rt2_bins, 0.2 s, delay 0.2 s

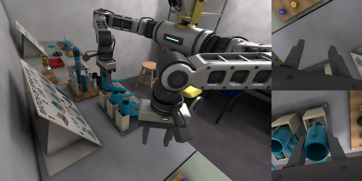R 413 -115 145, 0 0 -100, 0 -100 0, 38. L 469 290 184, 0 0 -100, 76 -65 0, 48. Base. Camera 672 426 497, -54 -63 -56, -80 60 8

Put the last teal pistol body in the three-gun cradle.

0 128 128 115 128 128 128 198 128 128 128 128 128 128 144 128 128 128
